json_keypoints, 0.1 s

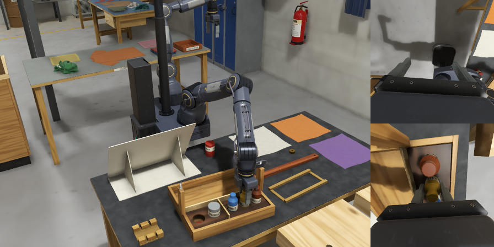R 24 -745 82, 0 0 -100, -5 -100 0, 39. L 408 272 483, 0 0 -100, 0 -100 0, 110. Base. Camera -620 -1711 1060, 33 81 -48, 92 -40 -4
{"right": {"points": [24.3, -745.4, 201.8, 25.4, -716.0, 81.8, 22.4, -774.6, 81.8]}, "left": {"points": [407.8, 271.4, 602.6, 407.6, 206.5, 482.6, 407.6, 336.5, 482.6]}, "base": [0.0, 0.0, 0.000]}

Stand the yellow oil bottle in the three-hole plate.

{"right": {"points": [24.2, -745.3, 201.7, 25.7, -708.3, 81.8, 21.9, -781.9, 81.7]}, "left": {"points": [407.7, 271.6, 602.6, 407.6, 206.5, 482.6, 407.6, 336.5, 482.6]}, "base": [0.1, 0.0, 0.001]}
